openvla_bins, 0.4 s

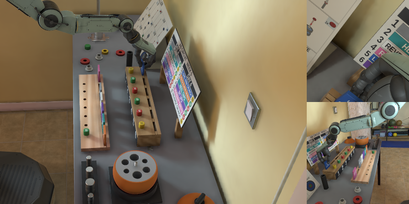R -51 -188 2011, -16 77 61, 97 1 24, 3, tips 19 45 148, 31 67 150, 8 66 150, -14 52 67. Base. Camera 1254, 8 -77 -63

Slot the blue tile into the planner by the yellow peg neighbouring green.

128 128 128 128 128 128 23 127 111 133 129 139 131 129 141 133 128 128 128 128 128 128
